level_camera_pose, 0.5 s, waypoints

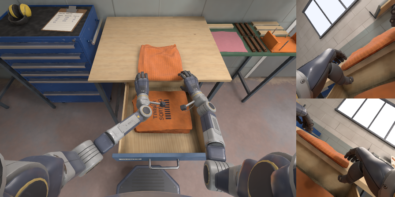R 199 632 530, -25 61 75, -19 -79 58, 64, tips 15 8 125, 21 87 125, 4 87 125, -13 86 121, -27 89 109. L -21 632 527, -4 62 79, 3 79 -61, 64, tips 15 -7 124, 21 -87 125, 4 -87 125, -13 -87 121, -27 -86 110. Base. Head 0 57. Camera 775, 0 84 54, 100 0 0
R550658383475561575481421558064t500500500i500500500m500500500r500500500l500500500 L495658382496562579503579439064t500500500i500500500m500500500r500500500l500500500 B500500500 E500500

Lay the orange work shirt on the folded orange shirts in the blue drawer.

R549659386475561575481421558064t500501500r500499500 L495659385496562579503579438065i500501500r500501500l499498499 E500499
